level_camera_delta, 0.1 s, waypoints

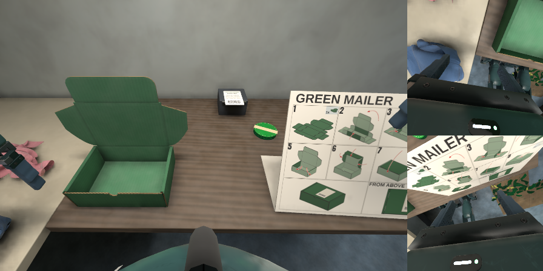R 378 172 220, 1 100 6, 98 0 -18, 96. L -392 298 191, -1 100 0, 100 1 0, 110. Base. Head 0 42. Camera 444, 0 67 74, 100 0 0

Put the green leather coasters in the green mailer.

R499500500500500500500 L500500499 B504484500 E501500
